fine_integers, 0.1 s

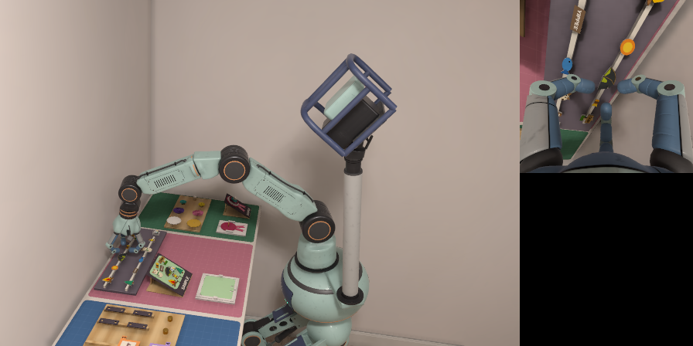R 631 -68 57, 12 -4 -99, 93 -34 13, 36, tips 0 -26 133, 23 13 132, -23 13 132. Base. Camera 495 1226 1004, -22 -88 -43, -98 19 11
63147,-6783,5654,24866,17419,1226,3607,0,-2641,13287,2254,1267,13247,-2252,1266,13247,0,0,0

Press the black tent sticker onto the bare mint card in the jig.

64026,-6958,4245,25399,17803,312,3640,0,-2624,13283,2284,1274,13260,-2281,1274,13260,-9,-13,0
